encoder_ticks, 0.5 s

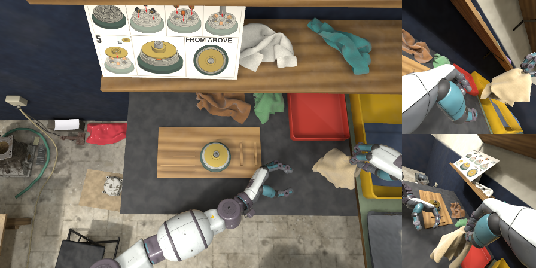R joints 91 45 -46 116 78 -71 7, 686 -66 347, 12 17 -98, 57 80 21, 0, tips 20 53 151, 30 69 154, 6 69 153. L joints 49 62 -52 126 -9 -15 147, 622 86 149, 19 -95 -23, -98 -20 1, 51, tips 21 -22 153, 30 -94 155, 6 -94 155. Torso joints 450. Base. Camera 458 383 1209, 25 5 -97, 19 -98 0
3082,2561,1525,3369,2930,1235,2129,0,20,53,151,30,69,154,6,69,153,2609,2754,1460,3478,1949,1873,3722,51,21,-22,153,30,-94,155,6,-94,155,450,0,0,2048

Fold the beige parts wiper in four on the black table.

3089,2533,1534,3278,3089,1215,1895,0,24,67,145,29,59,150,6,66,151,2702,2743,1381,3394,1999,2031,3714,52,21,-22,153,30,-94,155,6,-94,155,450,0,0,2048
